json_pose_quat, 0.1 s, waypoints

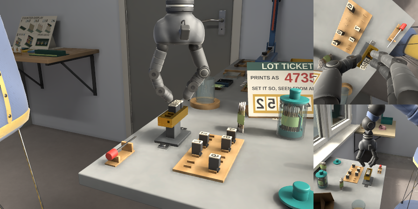R 606 81 128, -2 0 -100, -98 -18 2, 22, tips 0 -23 176, 15 22 178, -15 22 178. Camera 669 -582 311, -16 94 -31, 99 16 -2
{"arm": {"position": [0.606, 0.081, 0.128], "rotation": [0.009, 0.768, -0.641, -0.008], "gripper": 0.022, "thumb": [0.000, -0.023, 0.176], "index": [0.015, 0.022, 0.178], "middle": [-0.015, 0.022, 0.178]}}

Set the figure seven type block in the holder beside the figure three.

{"arm": {"position": [0.619, 0.059, 0.130], "rotation": [0.009, 0.770, -0.638, -0.011], "thumb": [0.000, -0.022, 0.176], "index": [0.015, 0.021, 0.178], "middle": [-0.015, 0.021, 0.178]}}
